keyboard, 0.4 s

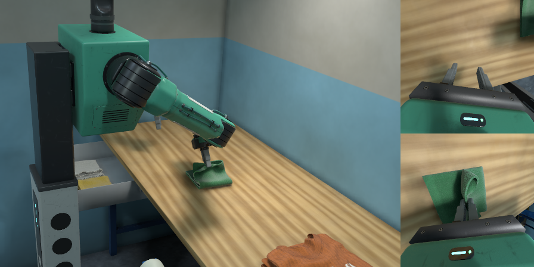R 83 830 1728, 26 87 -41, 37 -48 -79, 7. L -144 758 1968, 19 98 -6, 4 -7 -100, 49. Base. Camera 1696, 2 37 93, 100 -6 0

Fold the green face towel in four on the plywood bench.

R> a8 f20 w19 k4 l2 x3
